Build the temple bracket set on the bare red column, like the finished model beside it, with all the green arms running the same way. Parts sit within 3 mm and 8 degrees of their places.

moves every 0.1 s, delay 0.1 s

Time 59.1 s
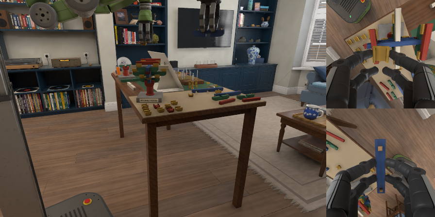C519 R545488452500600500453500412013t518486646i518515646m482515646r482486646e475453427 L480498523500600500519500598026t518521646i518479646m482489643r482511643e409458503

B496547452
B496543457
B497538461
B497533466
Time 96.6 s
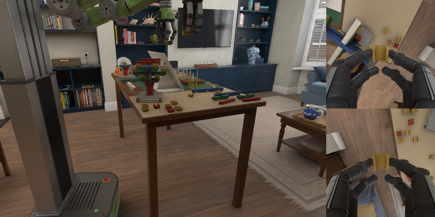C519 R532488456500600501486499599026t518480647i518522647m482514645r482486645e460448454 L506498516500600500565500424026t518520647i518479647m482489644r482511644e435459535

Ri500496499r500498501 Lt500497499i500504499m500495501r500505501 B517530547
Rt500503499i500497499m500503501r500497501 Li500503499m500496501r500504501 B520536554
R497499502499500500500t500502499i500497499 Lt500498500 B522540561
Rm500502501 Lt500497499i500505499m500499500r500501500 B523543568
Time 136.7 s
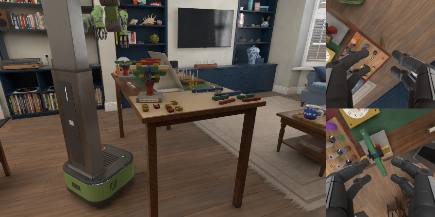C519 R415508711500600500494500400041t518472646i518528646m482528647r482472646e421465632 L348488762501600500415500552043t518529646i518470646m482471647r482529646e345453687

B475471478
B471467475
B467463472
B464460469
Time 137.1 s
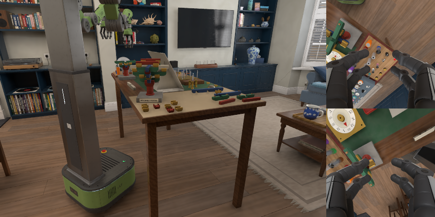C519 R429508690500600500487500401041t518472646i518528646m482528647r482472646e429465611 L366488746500600501419500558043t518529646i518470646m482471647r482529646e358453670

B461457467
B459454465
B456451463
B454449460
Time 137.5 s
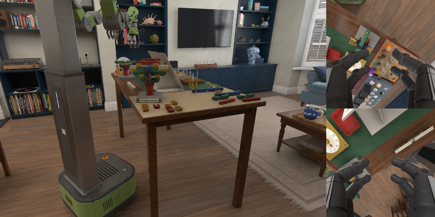C519 R446508658500600500477500403041t518472646i518528646m482528647r482472646e438465578 L389488720501600501425500566043t518529646i518470646m482471647r482529646e374453646

B453448459
L499498497500500500500 B452447459
B451446459
B451446458
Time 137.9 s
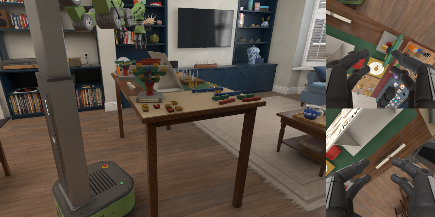C519 R462508618499600500465500406041t518472646i518528646m482528647r482472646e445465540 L414488687500600500434500575043t518529646i518470646m482471647r482529646e389453615

L499499498 B451446458
B452447459
B453448460
B454450461
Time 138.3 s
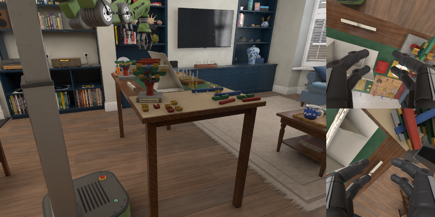C519 R473508576500600500453500411041t518472646i518528646m482528647r482472646e447465501 L434488650500600500444500583043t518529646i518470646m482471647r482529646e401453582

B456452463
B459454465
B462457467
B465460469
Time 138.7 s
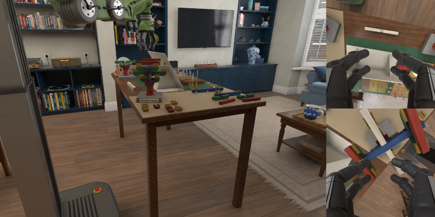C519 R478508542500600500445500416041t518472646i518528646m482528647r482472646e445465475 L446488619501600500452500588043t518529646i518470646m482471647r482529646e406453559

B468463472
B471467475
B475472478
B479477482
